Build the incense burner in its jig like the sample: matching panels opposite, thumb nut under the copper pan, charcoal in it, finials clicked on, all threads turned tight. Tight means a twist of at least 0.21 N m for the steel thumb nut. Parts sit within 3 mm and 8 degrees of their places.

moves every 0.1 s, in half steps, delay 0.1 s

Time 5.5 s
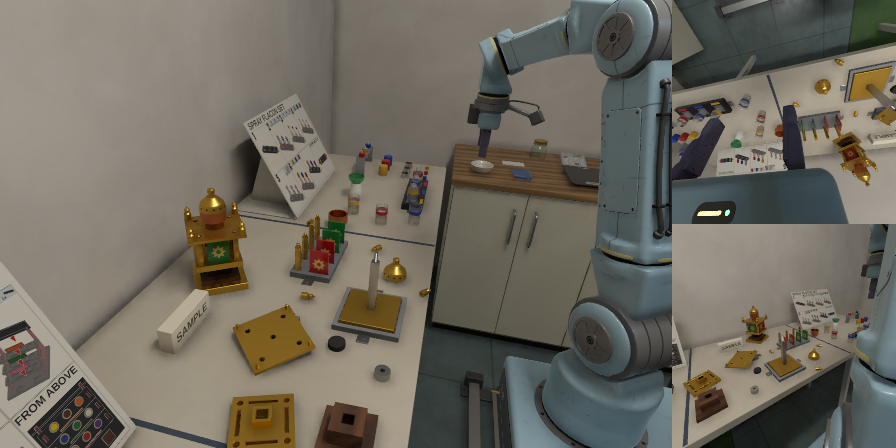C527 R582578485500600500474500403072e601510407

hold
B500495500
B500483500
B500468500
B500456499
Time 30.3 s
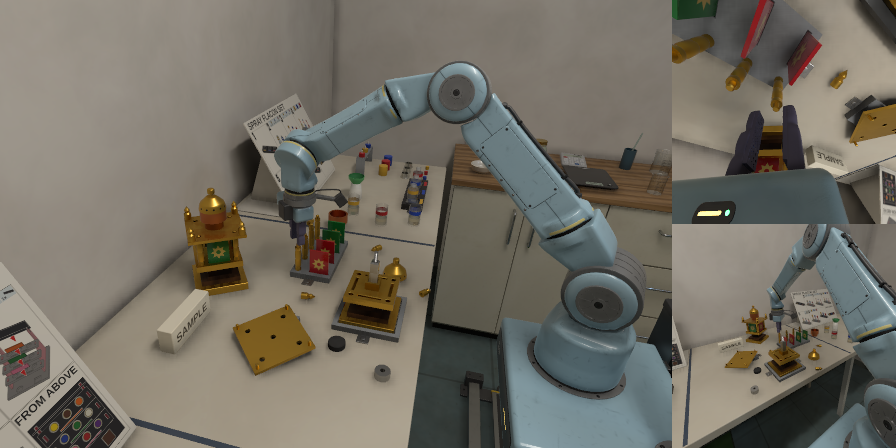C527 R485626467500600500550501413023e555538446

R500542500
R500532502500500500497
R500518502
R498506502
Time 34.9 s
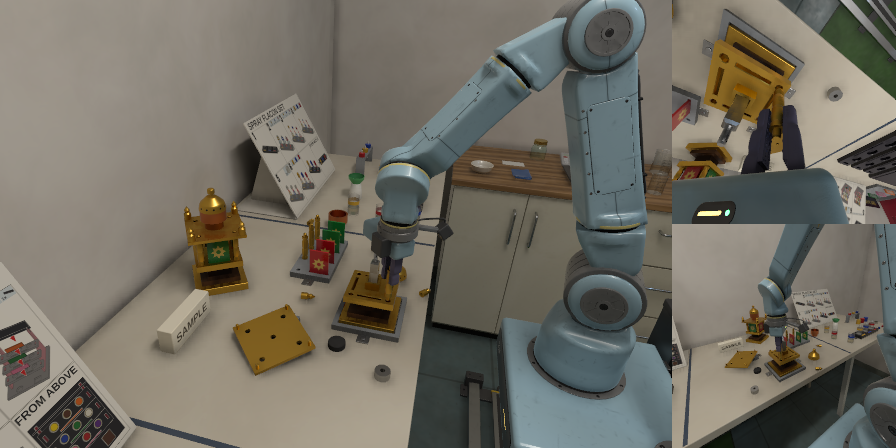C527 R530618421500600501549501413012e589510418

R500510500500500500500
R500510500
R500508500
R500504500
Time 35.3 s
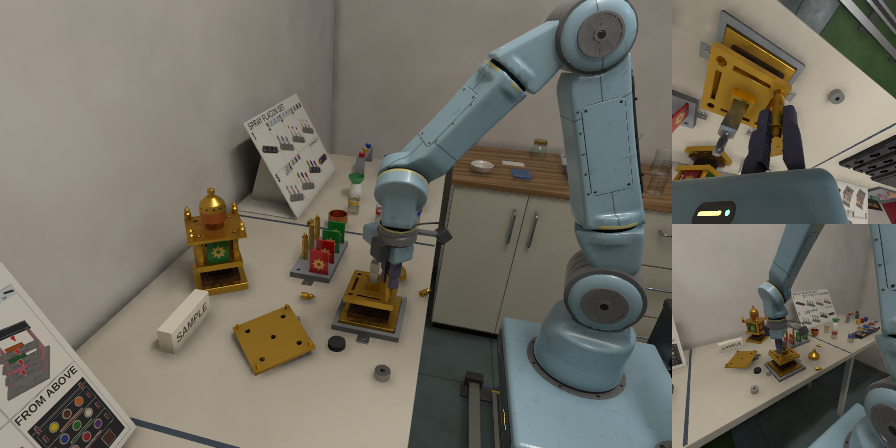C527 R530620421500600501549501413012e587511418

hold
hold
R500500500500500500510
hold
hold
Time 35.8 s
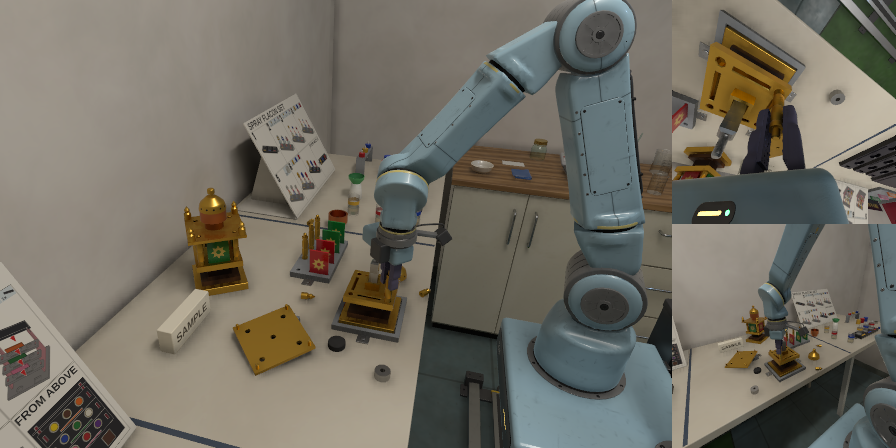C527 R530621421500600501549501413017e587511419

hold
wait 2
R500496500
R502488498
R503470496
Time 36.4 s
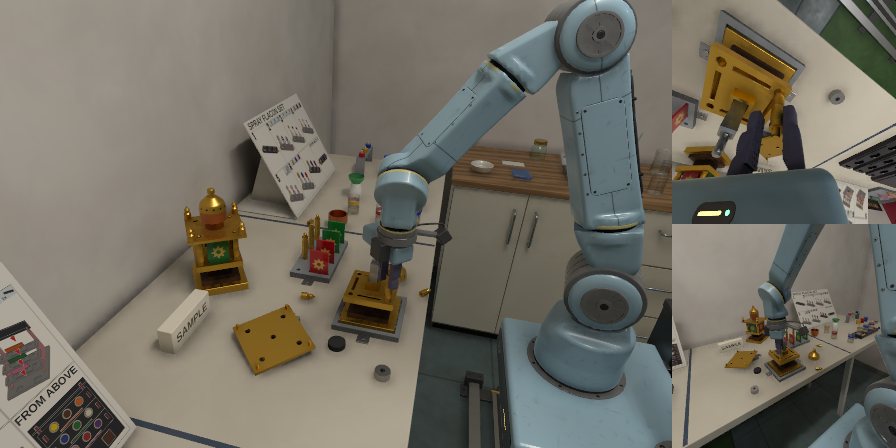C527 R530620421500600501549501413022e587511418

R500452498
R498440502
R493436509
R480454528
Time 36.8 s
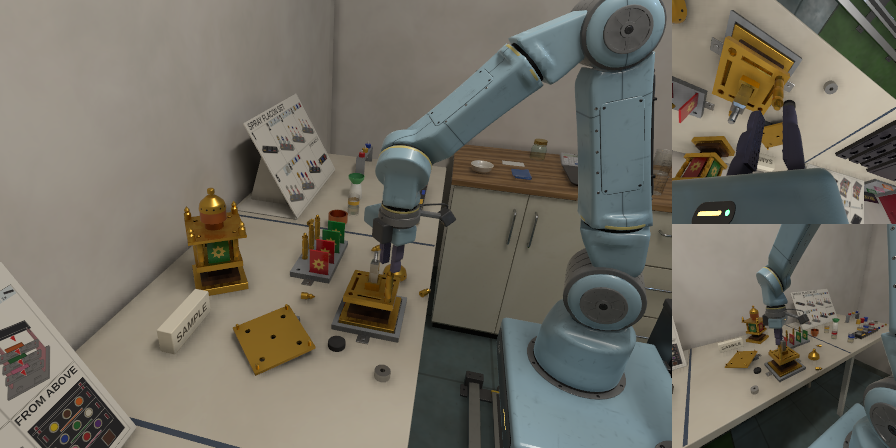C527 R530609421500600501549501413022e594509416

R466478546
R453504564
R443518579
R440528585
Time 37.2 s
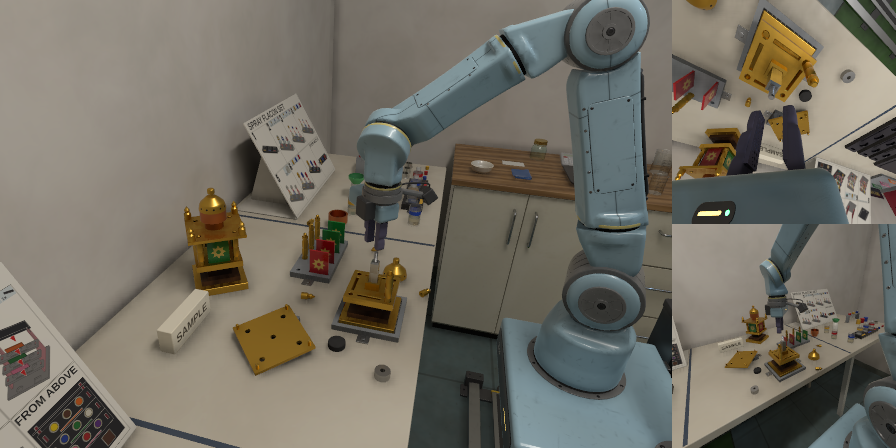C527 R522606432500600501549501413022e591510419

R441530583
R440528585e441538563
R440528585
R441528583
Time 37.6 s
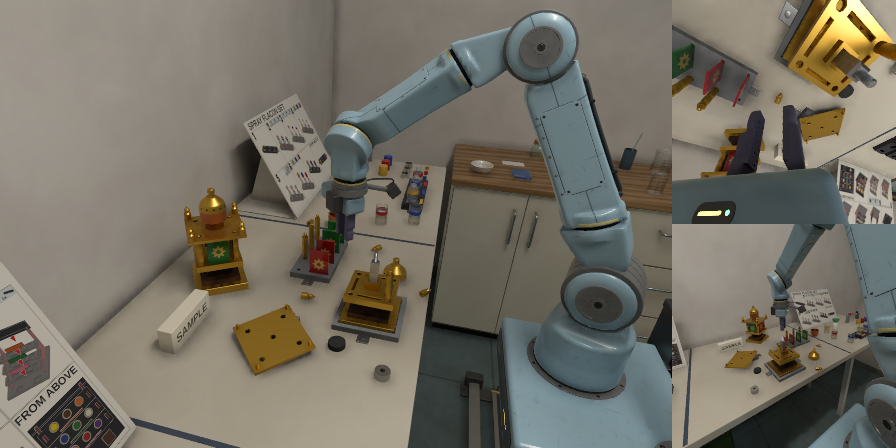C527 R508612450500600501549500413022e577517431

R438530585500498502500
R438530585
R441528581
R451526566
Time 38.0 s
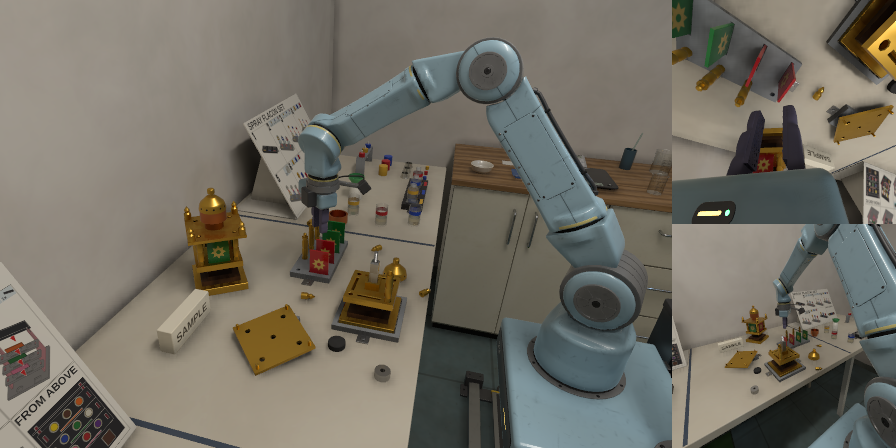C527 R495618468500600500550500413022e565528444

R463526554
R478520531
R488512513
R498504502
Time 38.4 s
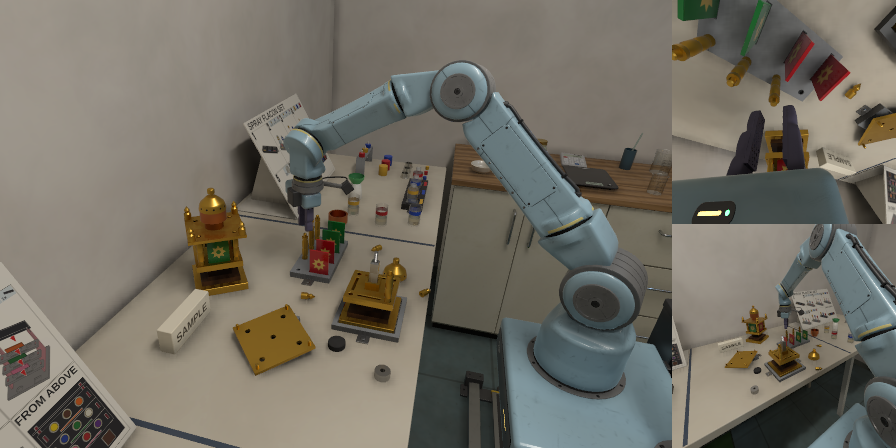C527 R488623478500600500550500413022e558538451

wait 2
R500500500
R500502500
R500510500
R498520500
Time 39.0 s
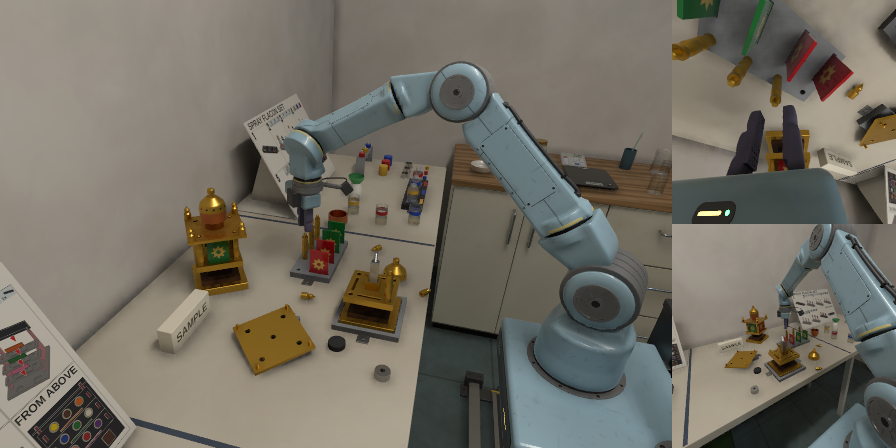C527 R488623478500600501550501413022e557538451

R498536502
R500546502500500498497
R500542502
R498530502500500500497
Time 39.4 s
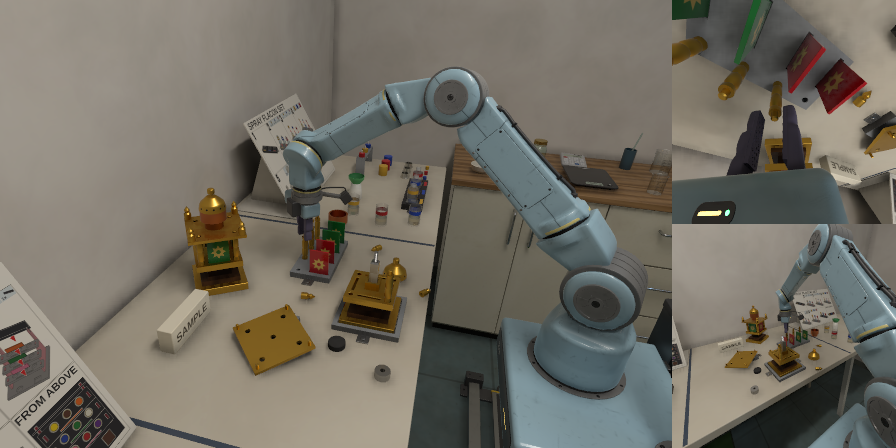C527 R488630479500600500550500413020e555541452

R500516502
R499506504
hold
hold
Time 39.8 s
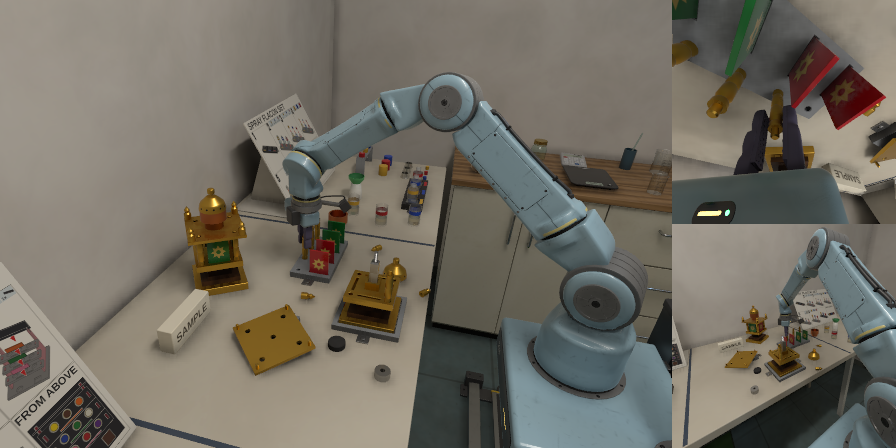C527 R488635479500600500550500413017e554543453

R500500500500500500482
hold
hold
hold
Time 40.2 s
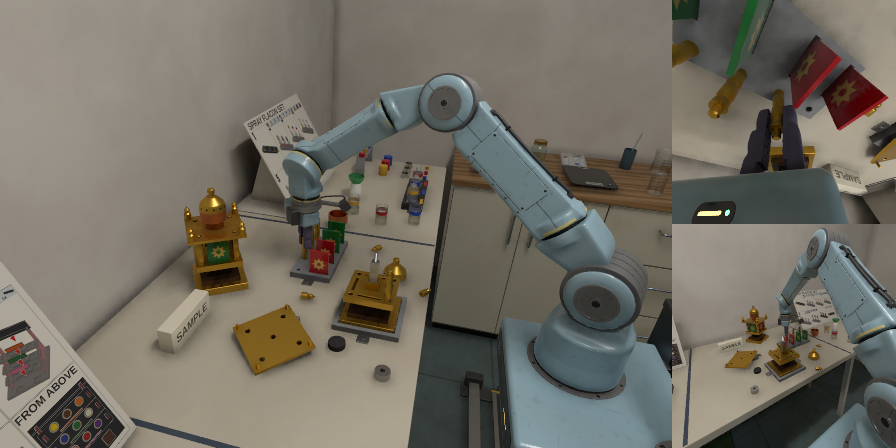C527 R487635479500600500550500413013e554543454

hold
hold
R500494500
R500486498
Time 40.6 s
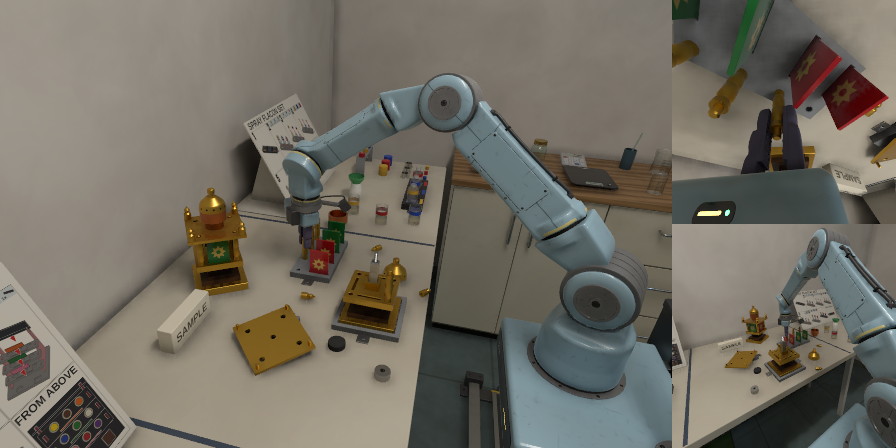C527 R487635479500600500550500413012e554543454

R501470496
R503454490
R511438475
R520432456
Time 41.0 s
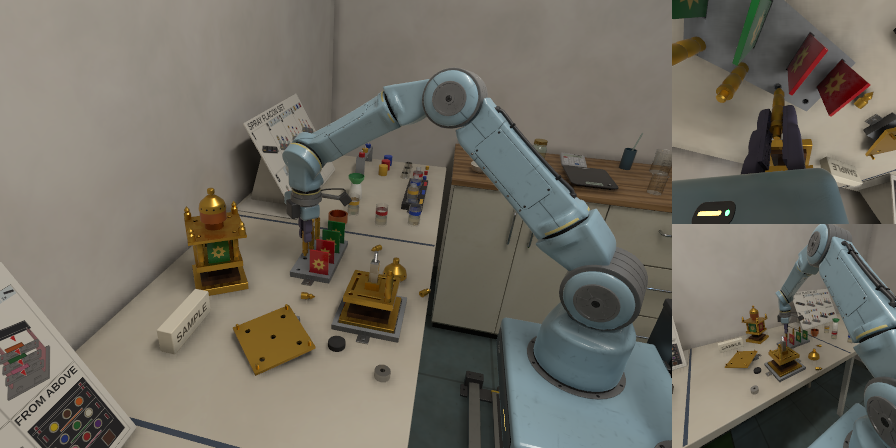C527 R488629478500600500550500413012e556540452

R528430437
R534432424
R540444412
R544464409
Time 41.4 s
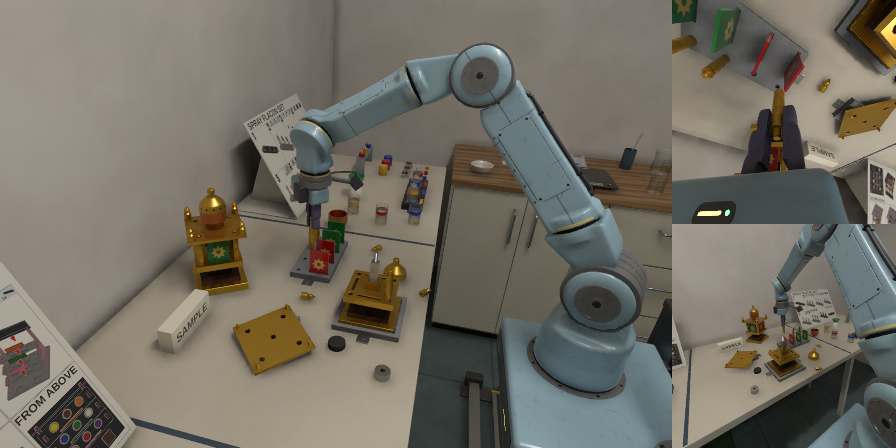C527 R494614465500600501550501413012e564528442

R545486403
R545502401
R546516399500502500500
R544524407
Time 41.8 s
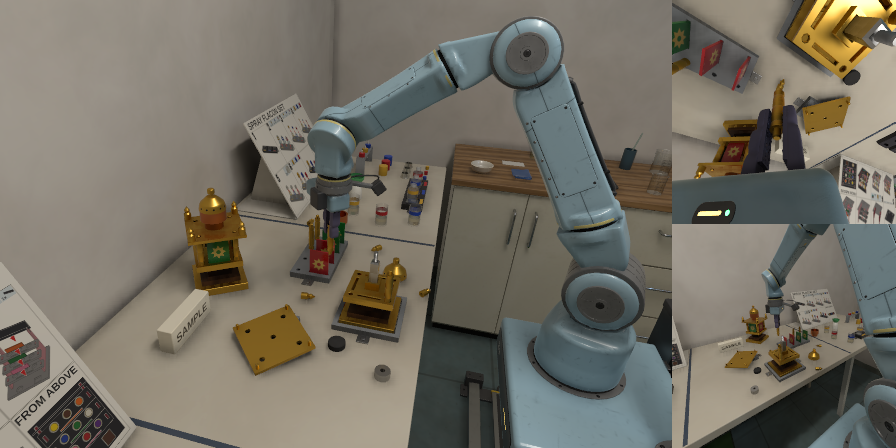C527 R504610444500600500550500413012e574519431

R536526424
R528526441
R514520468
R506512489
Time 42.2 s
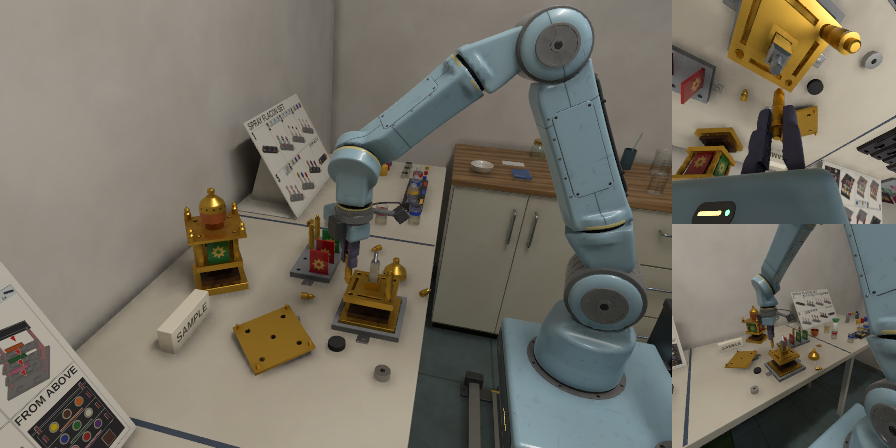C527 R512615427500600501549501413012e577515423

R502506498
hold
hold
R500500500
R500504500
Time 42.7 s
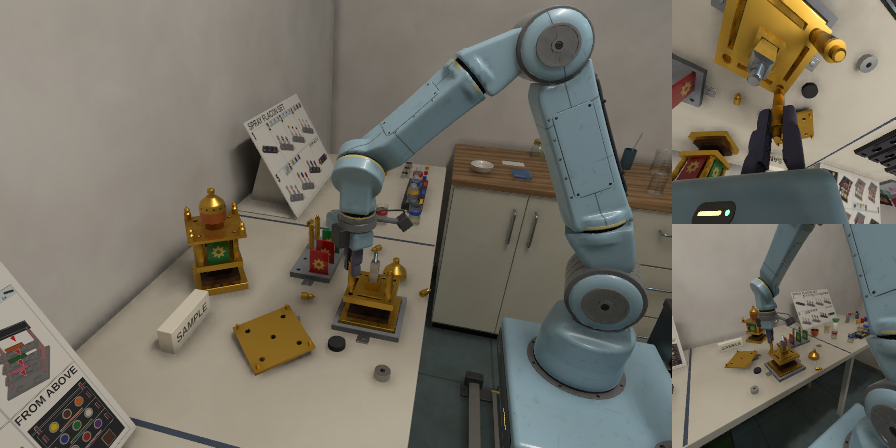C527 R513617426500600500549500413012e577516423

R500506498
R500508498
R502510500
R500512500
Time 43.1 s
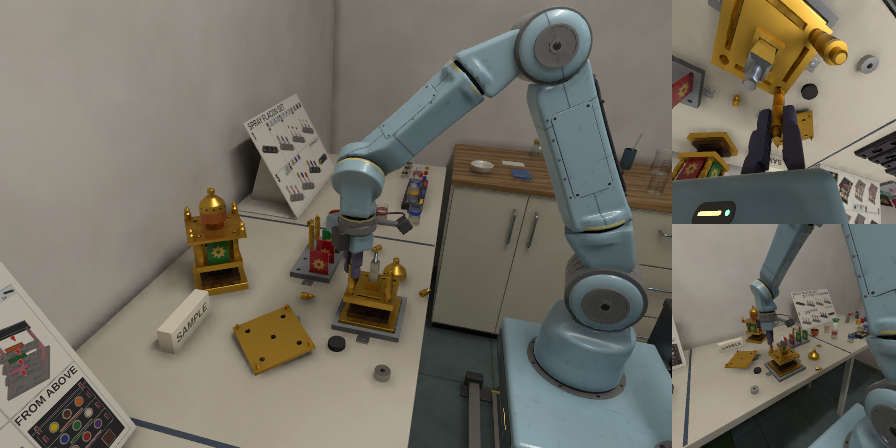C527 R513618426500600501549500413012e576516423

R500512500
R500510500
R500506500
hold
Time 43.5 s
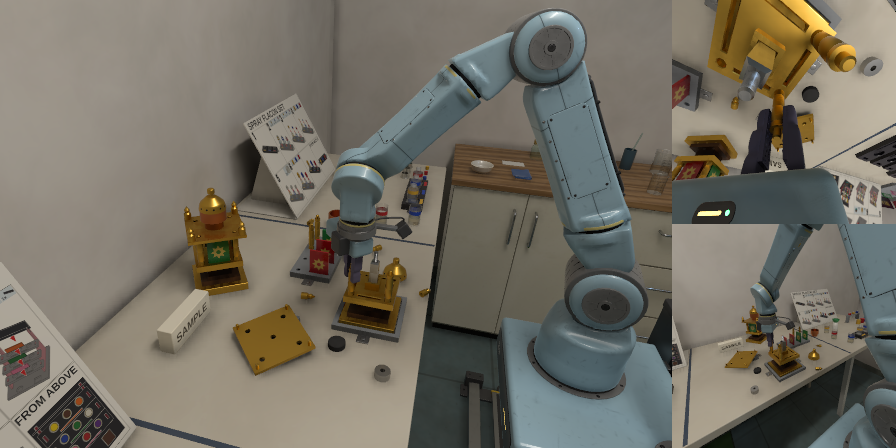C527 R513621426500600501549500413012e575517424

hold
R500502500
R500500500500500498510
hold
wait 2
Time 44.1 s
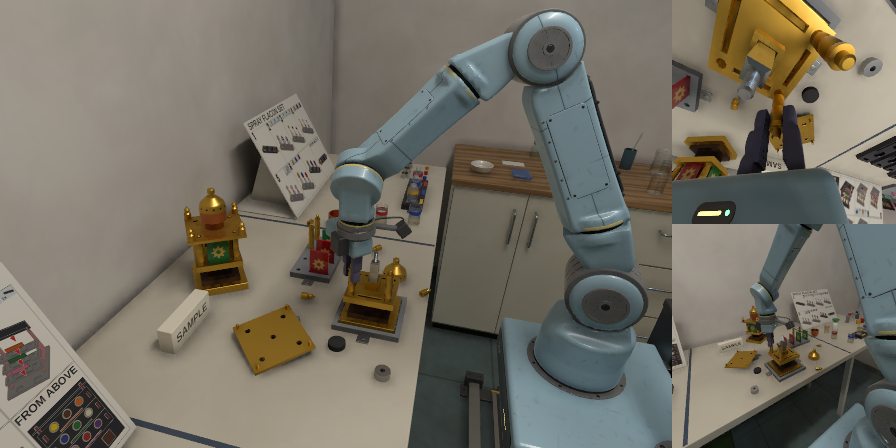C527 R513621426501600501549500413020e575517424

hold
hold
R500496500
R502488498
R503472496
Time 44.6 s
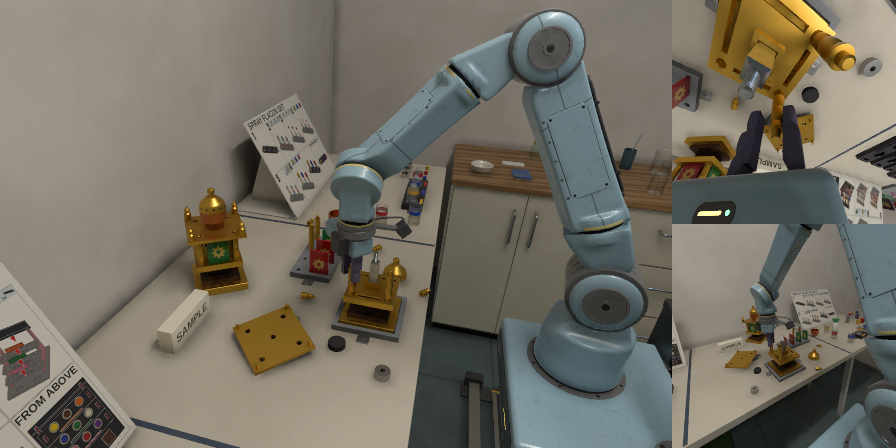C527 R513620426501600501549500413022e575517423

R500454498
R498440502
R497434510
R492452529
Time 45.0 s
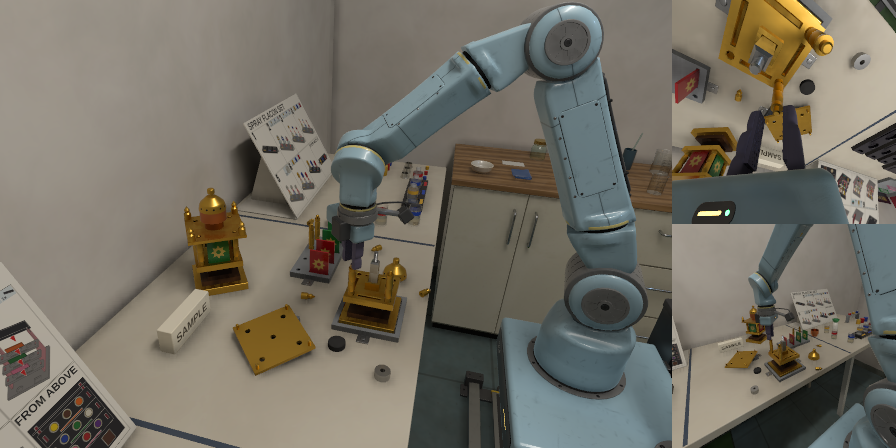C527 R513611425501600501549500413022e580514421

R483476550
R474502571
R471520585
R469528595
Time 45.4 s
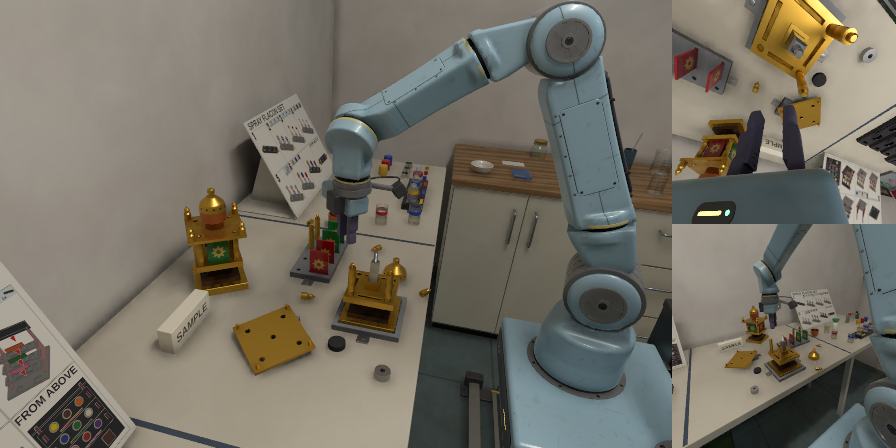C527 R510605435501600501549500413022e580515424

R469530597500498502500
R469530595
R469530595
R469528595
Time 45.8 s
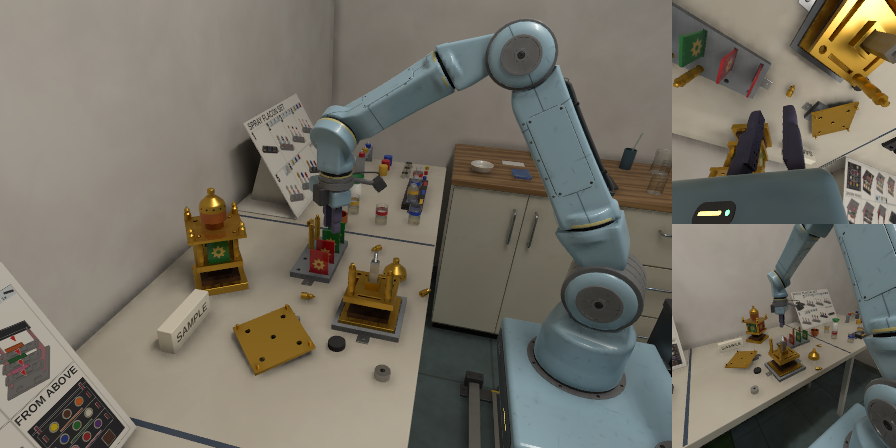C527 R503611456500600500550500413022e571522436

R469528595
R469528595
R470528591
R474528577
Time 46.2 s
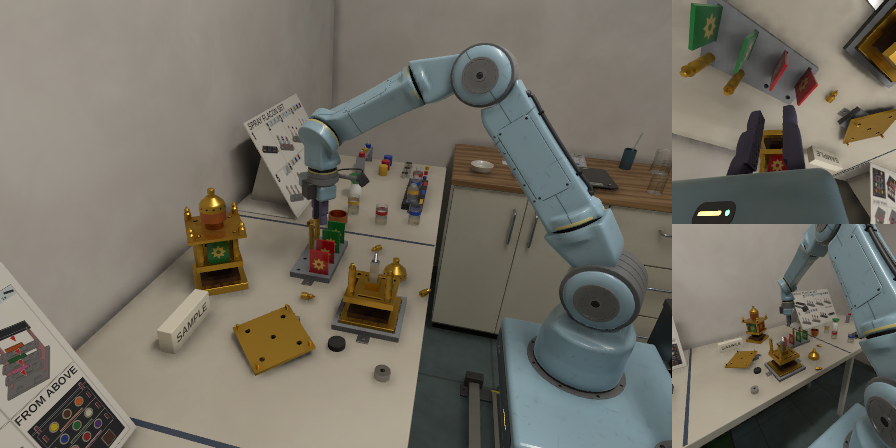C527 R496617477500600500550500413022e563532448

R480526558
R490518531
R496512514
R497506504
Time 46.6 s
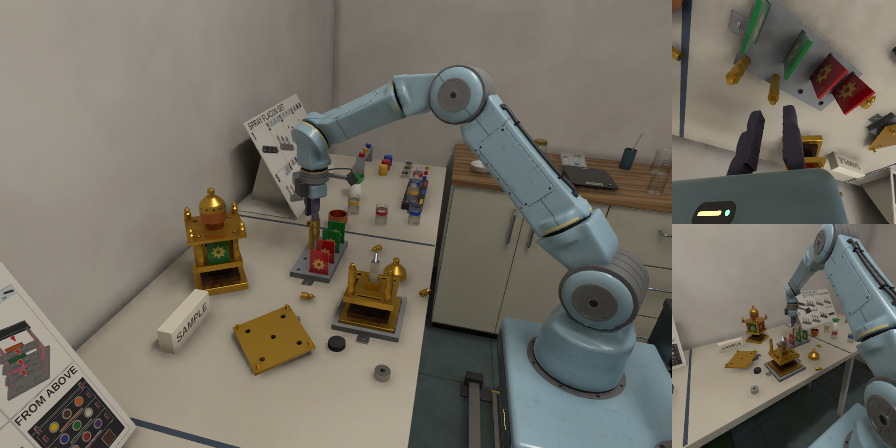C527 R491623490501600500550500413022e558540455

hold
hold
hold
R500508500
R500520500
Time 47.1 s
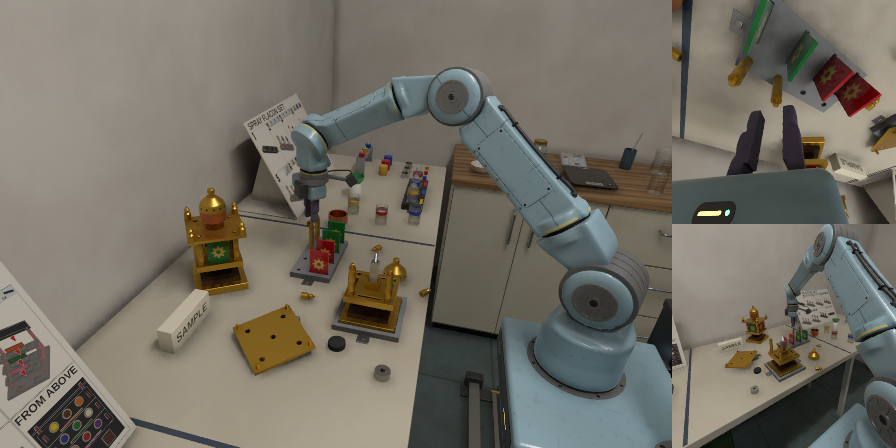C527 R491623491500600501550500413022e558541456

R500536500
R498546500500500500497
R498540500
R500530502
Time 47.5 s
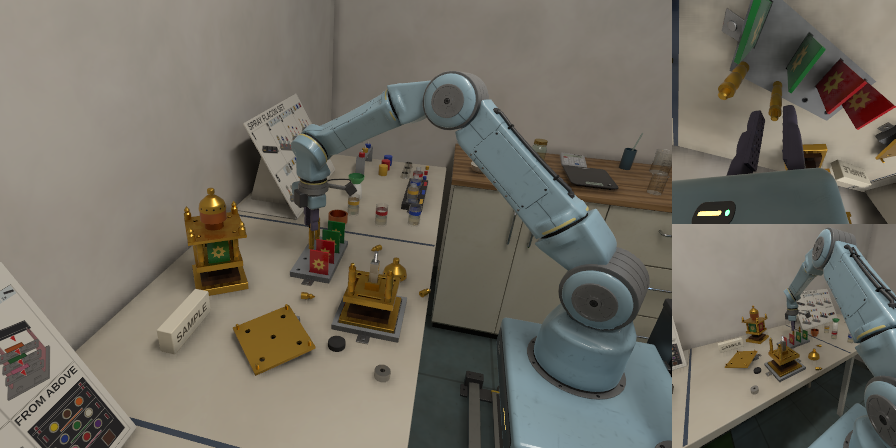C527 R491630491500600501550500413020e556544457

R499516504
R497506504
hold
R500500500500500500497
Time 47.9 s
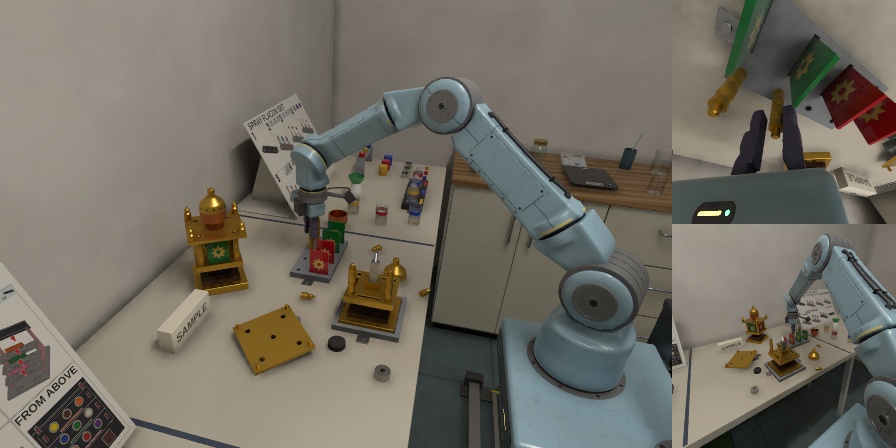C527 R490635491500600501550500413019e555546458

R500500500500500500480
hold
hold
hold
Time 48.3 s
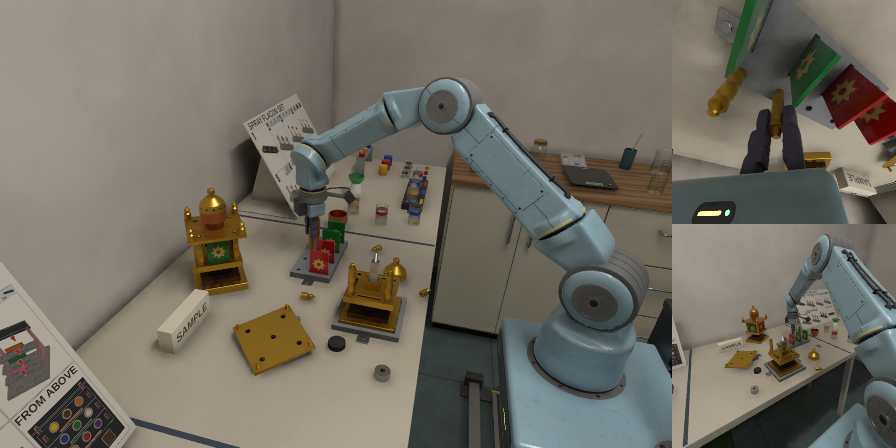C527 R490635491500600501550500413013e555546458

hold
hold
R500496500
R500488500
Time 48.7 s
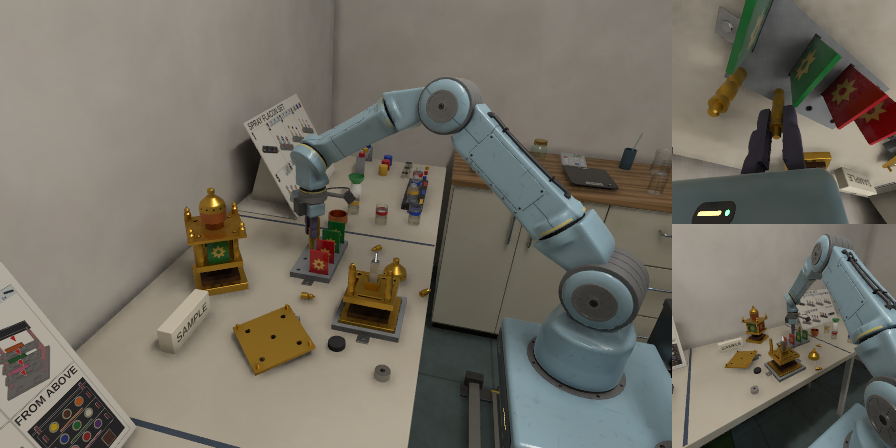C527 R490635491500600501550500413012e555546458

R502472498
R505456495
R514440484
R524434469e537452479
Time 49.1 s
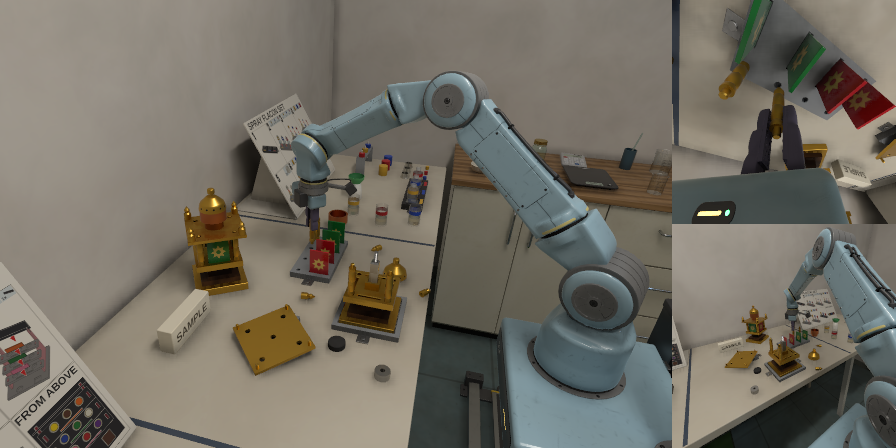C527 R491627490500600501550501413012e557543457

R539438453e547442468
R553450436
R561470423
R567486418
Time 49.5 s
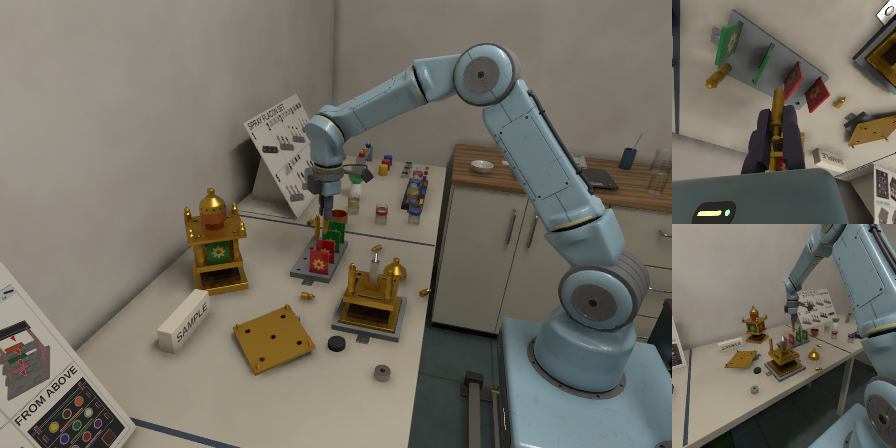C527 R501615479500600501550501413012e566531449

R569496416
R570498414
R570500414
R570500414
